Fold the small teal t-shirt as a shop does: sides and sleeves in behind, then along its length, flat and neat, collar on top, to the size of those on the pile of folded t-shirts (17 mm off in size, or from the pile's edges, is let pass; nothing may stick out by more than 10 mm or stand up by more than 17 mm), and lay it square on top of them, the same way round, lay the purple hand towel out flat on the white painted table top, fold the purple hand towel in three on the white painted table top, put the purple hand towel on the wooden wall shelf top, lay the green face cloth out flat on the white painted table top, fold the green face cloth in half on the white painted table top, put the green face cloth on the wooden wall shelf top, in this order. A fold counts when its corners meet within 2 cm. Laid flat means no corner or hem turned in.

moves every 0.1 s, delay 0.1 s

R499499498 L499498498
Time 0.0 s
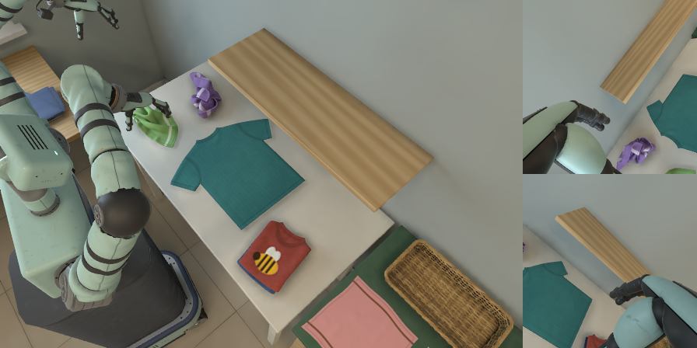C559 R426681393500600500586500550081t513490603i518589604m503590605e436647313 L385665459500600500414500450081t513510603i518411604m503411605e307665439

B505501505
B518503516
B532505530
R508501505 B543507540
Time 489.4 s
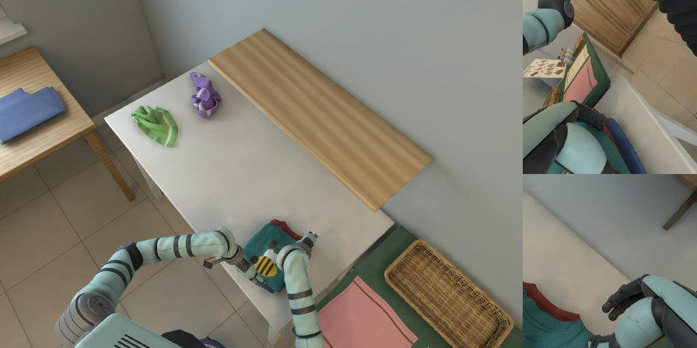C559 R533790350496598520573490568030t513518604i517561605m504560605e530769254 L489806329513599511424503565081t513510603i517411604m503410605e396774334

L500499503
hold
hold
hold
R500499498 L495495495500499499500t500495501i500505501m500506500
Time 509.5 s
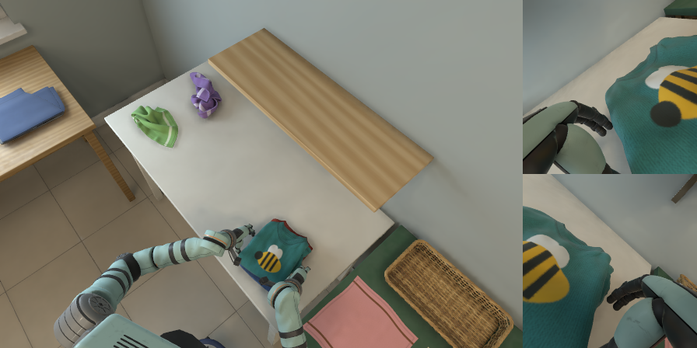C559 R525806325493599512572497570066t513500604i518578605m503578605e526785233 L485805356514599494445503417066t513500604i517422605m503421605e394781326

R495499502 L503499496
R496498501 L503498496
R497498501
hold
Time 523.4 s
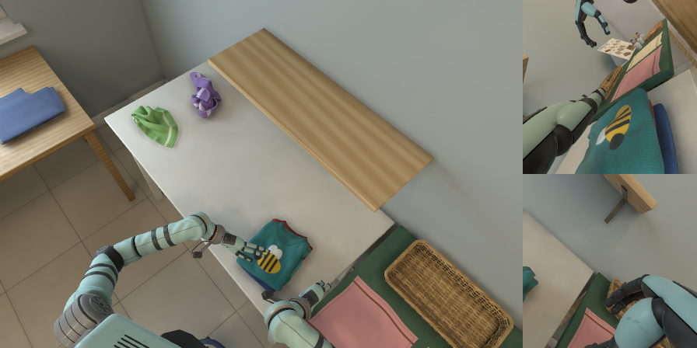C559 R534764303513598517581479555050t513508604i517571605m503570605e559750232 L483797345533594493407534515025t547413562i522380581m503371586e378773331

L492490507500484506500
L493490508498484506500
L494491508496484505500e501500500
L494491507496483505500
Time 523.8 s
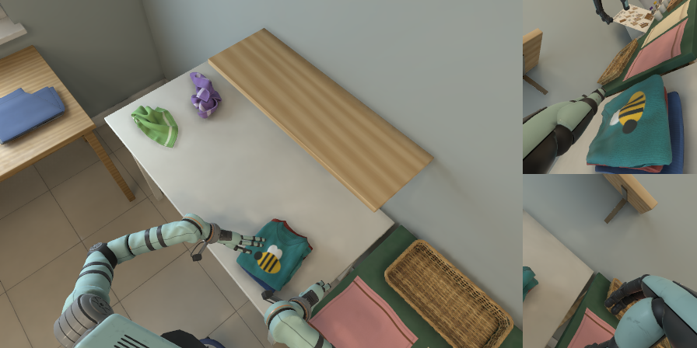C559 R534764303513598517581479555050t513508604i517571605m503570605e559750232 L479793349526597499404525490025t547413562i522380581m503371586e376772332

L494491507496483505500
L495492507496484505500
L495493506496484505500
L496493506496484506500
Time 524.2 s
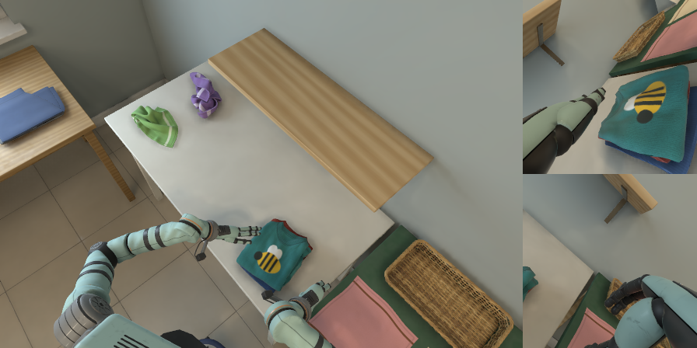C559 R534764303513598517581479555050t513508604i517571605m503570605e559750232 L477790353519598498408517465025t547413562i522380581m503371586e378771333

L497493506496484505500
L497493506496484505500
L498494506496485505500
L499495505496486505500
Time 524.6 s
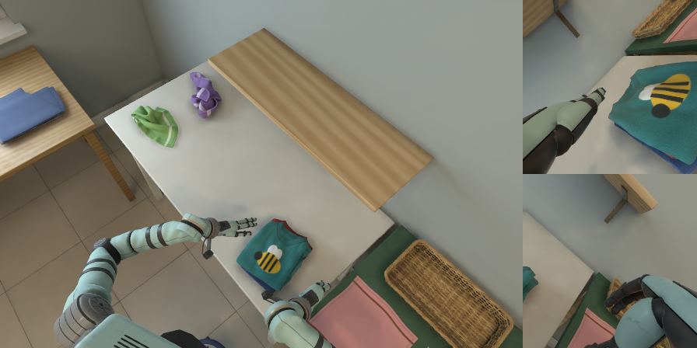C559 R534764303513598517581479555050t513508604i517571605m503570605e559750232 L475788356511599495419507442025t547413562i522380581m503371586e382769336

L499496503497488504500
L499497502498492503500
L499498501499496502500
hold
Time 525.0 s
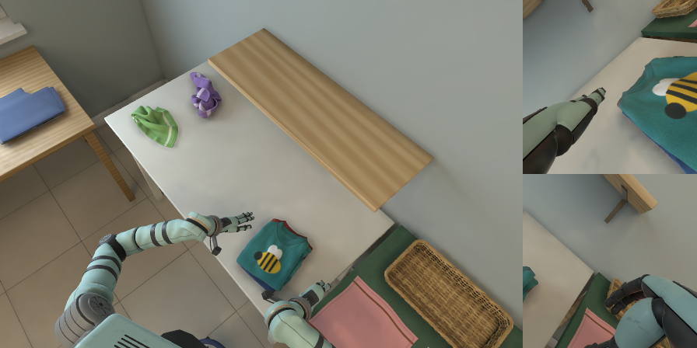C559 R534764303513598517581479555050t513508604i517571605m503570605e559750232 L475787357507599492428499430025t547413562i522380581m503371586e385768338

L500498499
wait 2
Lt508506504i499504505m500502502
Lt519526517i498509510m500508507
Lt513551532i496522519m500521515
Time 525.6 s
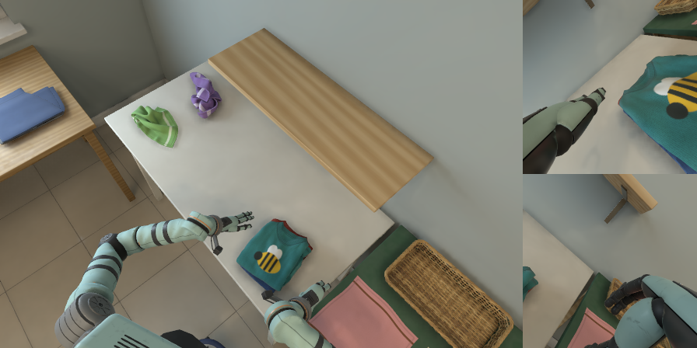C559 R534764303513598517581479555050t513508604i517571605m503570605e559750232 L475787357507599492429499430026t550416564i522382584m503372587e385768338

Lt485572539i496523517m500531516
Lt451575527m500528511
Lt453553512i499513506m500518505
Lt469527500i500507503m500509501
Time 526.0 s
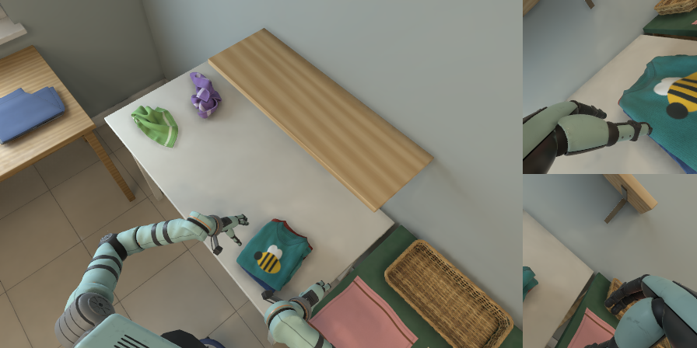C559 R534764303513598517581479555050t513508604i517571605m503570605e559750232 L475787357507599492429499430075t534492606i518405602m504405604e385768338

Lt489512497
Lt495505498
hold
hold
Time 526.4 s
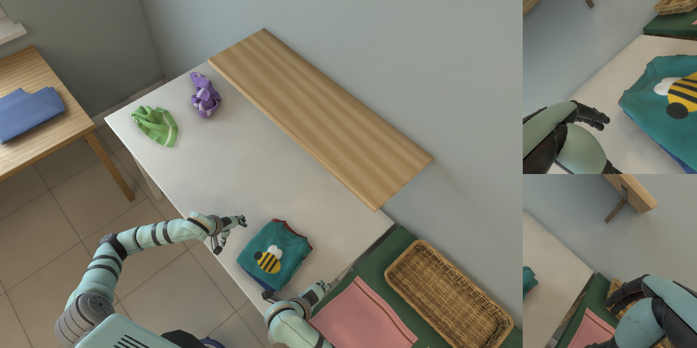C559 R534764303513598517581479555050t513508604i517571605m503570605e559750232 L475787357507599492429499430081t514510603i518411604m504410605e385768338

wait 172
Lt501499501i500499500
Lt519488503i501493497m500496500
Lt543463496i502482490m500484497
Lt549438480i503477485m500473490
